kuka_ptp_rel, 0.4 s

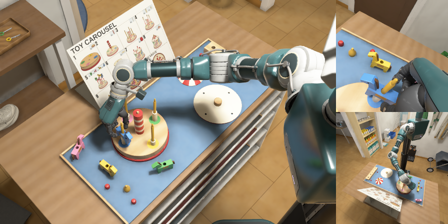R joints 26 41 -20 69 76 -71 -43, 543 -293 120, -20 11 -97, 73 68 -8, 19, tips 15 23 124, 15 69 125, 7 45 67, -10 42 59, -21 40 54. Torso joints 890. Base. Camera 392 365 1193, -1 -56 -83, -100 2 1

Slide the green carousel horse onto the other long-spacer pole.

PTP_REL {A1 0.28, A2 1.34, A3 0.46, A4 2.91, A5 0.29, A6 -1.67, A7 2.42}
GRIP(20.3)
SET_middle({middle_x -0.3, middle_y -1.7, middle_z 5.6})
SET_ring({ring_x 0.1, ring_y -1.6, ring_z 6.2})
SET_little({little_x -0.5, little_y -0.2, little_z 1.9})
